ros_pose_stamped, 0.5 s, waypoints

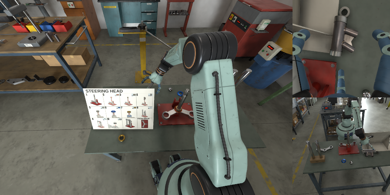R 527 58 147, -6 49 -87, 75 -55 -36, 140, tips 0 -78 146, 67 39 146, -67 39 147. Base. Camera 45 192 734, 57 -14 -81, -24 -97 0
pose: {position: {x: 0.5267, y: 0.0580, z: 0.1472}, orientation: {x: -0.878, y: -0.405, z: -0.079, w: 0.244}}
gripper: {position: 0.1395}
thumb: {thumb_x: 0.0000, thumb_y: -0.0779, thumb_z: 0.1465}
index: {index_x: 0.0673, index_y: 0.0389, index_z: 0.1464}
middle: {middle_x: -0.0674, middle_y: 0.0387, middle_z: 0.1467}
base: {forward: 0.0000, left: 0.0000, turn_left: 0.000}

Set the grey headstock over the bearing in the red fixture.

pose: {position: {x: 0.5273, y: 0.0854, z: 0.1007}, orientation: {x: -0.786, y: -0.612, z: 0.047, w: 0.070}}
gripper: {position: 0.1397}
index: {index_x: 0.0678, index_y: 0.0386, index_z: 0.1469}
middle: {middle_x: -0.0680, middle_y: 0.0389, middle_z: 0.1464}
base: {forward: 0.0001, left: -0.0001, turn_left: 0.000}
